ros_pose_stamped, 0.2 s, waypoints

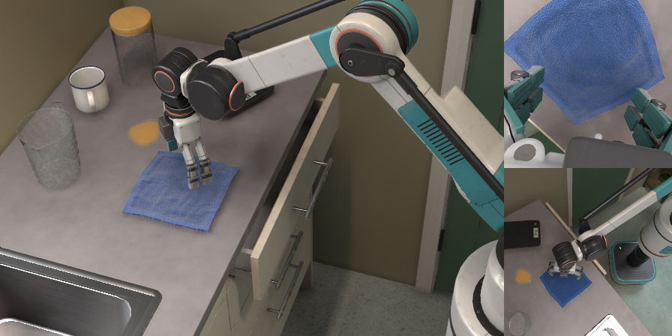R 305 -689 976, -1 -3 -100, -17 -99 3, 114. Camera 853 493 2198, -37 -62 -69, -83 55 -5
pose: {position: {x: 0.3054, y: -0.6886, z: 0.9765}, orientation: {x: 0.996, y: -0.084, z: -0.003, w: 0.013}}
gripper: {position: 0.1139}

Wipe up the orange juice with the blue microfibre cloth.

pose: {position: {x: 0.3087, y: -0.6893, z: 0.9466}, orientation: {x: 0.996, y: -0.089, z: -0.002, w: 0.000}}
